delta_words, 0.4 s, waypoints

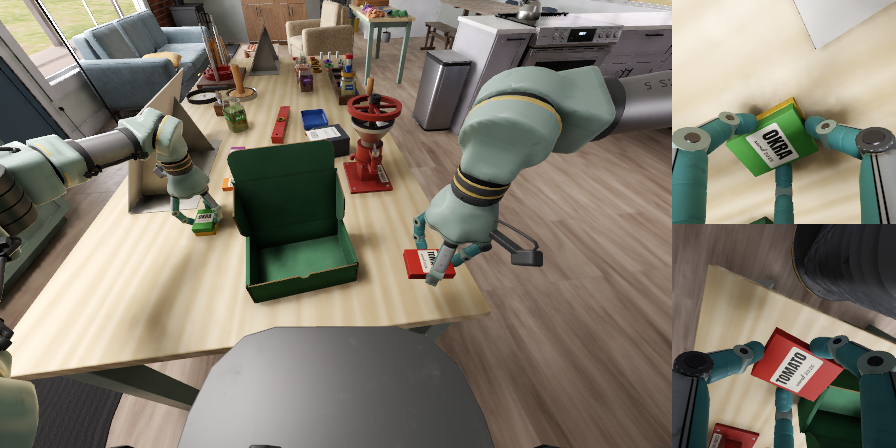R 173 347 239, 0 100 0, -100 0 0, 51, tips 0 -29 146, 31 18 146, -31 18 146. L -362 482 484, 0 100 0, -11 0 99, 54, tips 0 31 146, 31 -19 147, -32 -19 147. Base. Head 0 47. Camera 1297, 0 73 68, 100 0 0

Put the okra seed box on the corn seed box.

R right 0 close 15t500506498i488496497m511495497 L down 1 open 14t500511500i508495500m493495500 B500500500
